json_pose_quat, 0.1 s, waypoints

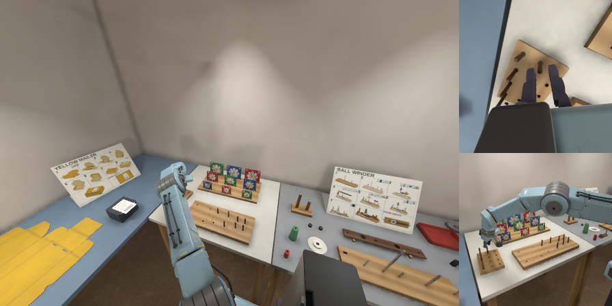R 571 -571 78, 19 -28 -94, -82 -57 0, 20. Base. Camera -29 99 817, 30 -82 -50, -94 -34 0
{"arm": {"position": [0.571, -0.571, 0.078], "rotation": [0.081, 0.873, -0.456, 0.152], "gripper": 0.020}, "base": [0.000, 0.000, 0.000]}

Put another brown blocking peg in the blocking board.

{"arm": {"position": [0.570, -0.573, 0.056], "rotation": [0.082, 0.873, -0.456, 0.153]}, "base": [0.001, 0.000, 0.000]}
